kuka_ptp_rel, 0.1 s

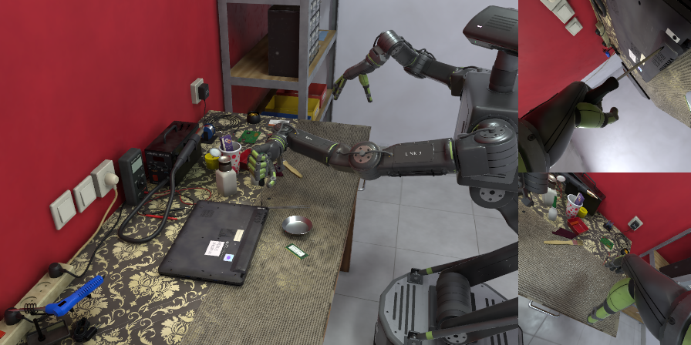R joints 79 56 -50 125 68 -101 58, 439 -227 219, 0 0 -100, 100 0 0, 96, tips 15 -12 123, 21 106 124, 4 106 125, -13 107 122, -28 104 102. L joints 71 -3 -53 30 -38 -110 1, 604 290 169, -52 85 -6, -86 -52 3, 0, tips 34 -44 120, 21 -42 64, 5 -40 64, -10 -37 60, -22 -37 55. Torso joints 291. Camera 285 1382 880, 26 -82 -52, -96 -29 -2

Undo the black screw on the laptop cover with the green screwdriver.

; hold
